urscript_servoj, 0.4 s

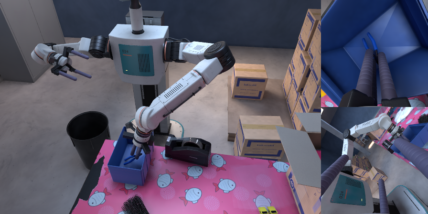R joints 145 105 57 138 135 58 -61, 404 -176 360, 23 96 -17, 97 -24 -3, 116. L joints 120 36 50 99 107 61 -85, 623 109 72, 4 -30 -95, -92 36 -15, 16. Torso joints 633. Camera 1311 404 982, -74 -18 -65, -20 98 -4
servoj([2.5292, 1.8287, 1.0021, 2.4106, 2.3506, 1.0068, -1.0680]) # right
rq_move(0) # right
servoj([2.0903, 0.6350, 0.8683, 1.7304, 1.8716, 1.0625, -1.4915]) # left
rq_move(220) # left
set_torso([0.633])

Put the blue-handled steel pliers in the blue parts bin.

servoj([2.0838, 0.6361, 0.8664, 1.7327, 1.8670, 1.0533, -1.4867]) # left
rq_move(236) # left
